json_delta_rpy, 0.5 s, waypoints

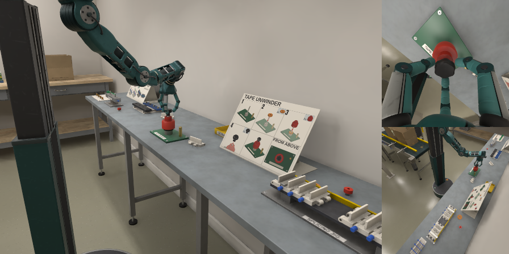R 461 345 151, 0 -1 -100, 59 -81 0, 47, tips 0 -33 153, 28 16 152, -27 16 152. Base. Camera 160 -1123 517, 27 92 -30, 96 -28 0

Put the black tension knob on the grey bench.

{"arm": {"position": {"x": -1.0, "y": 0.1, "z": -0.4}, "rotation": {"roll": -0.1, "pitch": -0.4, "yaw": -63.5}, "grip": 0.33, "thumb": {"thumb_x": 0.0, "thumb_y": 0.6, "thumb_z": -0.2}, "index": {"index_x": 0.7, "index_y": 0.6, "index_z": 0.0}, "middle": {"middle_x": -1.0, "middle_y": 0.4, "middle_z": 0.0}}}
